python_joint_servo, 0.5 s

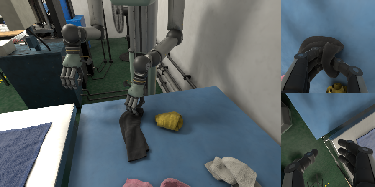R joints 1 2 -14 110 -9 -88 15, 525 -126 981, 37 6 -93, 92 14 37, 50, tips 0 -35 145, 23 32 146, 0 33 147, -23 33 146. L joints -6 5 -11 99 -11 -73 0, 488 169 863, 32 -5 -95, -87 38 -31, 8, tips 0 10 142, 23 -10 145, 0 -15 146, -23 -9 144. Torso joints 936. Base. Camera 959 381 1378, -73 -28 -62, -34 94 -2
right.servo_j([0.013, 0.036, -0.248, 1.922, -0.154, -1.544, 0.253])
right.gripper.move(0.050)
right.move_thumb(0.000, -0.035, 0.145)
right.move_index(0.023, 0.032, 0.146)
right.move_middle(0.000, 0.033, 0.147)
right.move_ring(-0.023, 0.033, 0.146)
left.servo_j([-0.110, 0.094, -0.184, 1.733, -0.186, -1.275, -0.004])
left.gripper.move(0.008)
left.move_thumb(0.000, 0.010, 0.142)
left.move_index(0.023, -0.010, 0.145)
left.move_middle(0.000, -0.015, 0.146)
left.move_ring(-0.023, -0.009, 0.144)
torso.move(0.936)
base.move(0.000, 0.000, 0.000)

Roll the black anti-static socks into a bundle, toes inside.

right.servo_j([0.013, 0.035, -0.248, 1.921, -0.154, -1.544, 0.253])
right.move_index(0.023, 0.033, 0.146)
right.move_middle(0.000, 0.033, 0.146)
left.servo_j([-0.168, 0.171, -0.258, 1.766, -0.094, -1.093, 0.012])
left.gripper.move(0.000)
left.move_thumb(0.000, -0.006, 0.134)
left.move_index(0.023, -0.001, 0.142)
left.move_middle(0.000, -0.002, 0.142)
left.move_ring(-0.023, -0.001, 0.141)
